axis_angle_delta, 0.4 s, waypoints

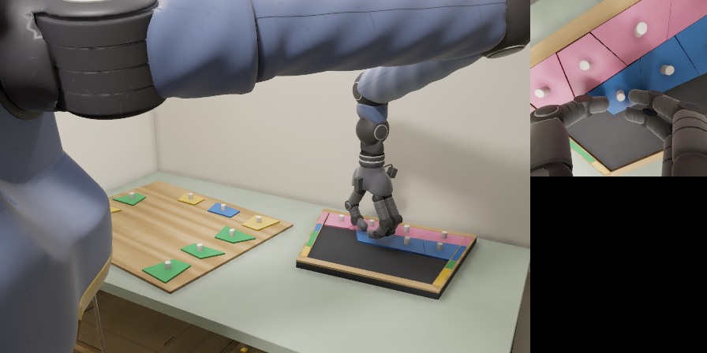R 683 -630 36, -2 -4 -100, -79 -61 4, 25, tips 0 -25 159, 15 24 160, -15 20 159. Base. Camera -517 -470 600, 94 8 -33, 8 -100 0

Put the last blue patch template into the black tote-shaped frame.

position: 5.9 14.4 2.0; rotation: -0.03 0.32 0.95 0.8; gripper: 2.4; thumb: 0.0 0.1 -0.1; index: 0.0 -0.1 0.0; middle: 0.0 0.2 0.0
base: 0.0 0.0 0.0
